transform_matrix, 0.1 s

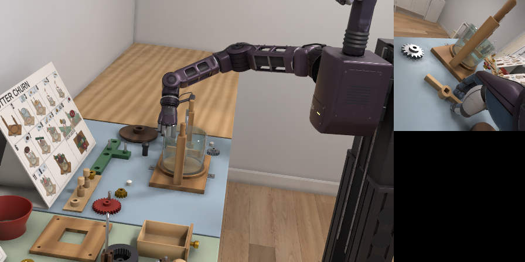R 529 -212 20, 0 5 -100, 4 100 5, 15, tips 12 25 105, 20 54 105, 5 53 105, -8 34 55, -18 33 50. Base. Camera 606 1352 710, -10 -92 -38, -99 6 10
matrix: -0.999 0.038 -0.002 0.529 0.038 0.998 0.055 -0.212 0.004 0.055 -0.999 0.020; gripper: 0.015; thumb: 0.012 0.025 0.105; index: 0.020 0.054 0.105; middle: 0.005 0.053 0.105; ring: -0.008 0.034 0.055; little: -0.018 0.033 0.050
base: 0.000 0.000 0.000

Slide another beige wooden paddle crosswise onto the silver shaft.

matrix: -0.999 0.039 -0.001 0.529 0.039 0.998 0.054 -0.213 0.003 0.054 -0.999 0.017; gripper: 0.007; thumb: 0.012 0.030 0.105; index: 0.019 0.048 0.105; middle: 0.005 0.048 0.105; little: -0.018 0.033 0.049
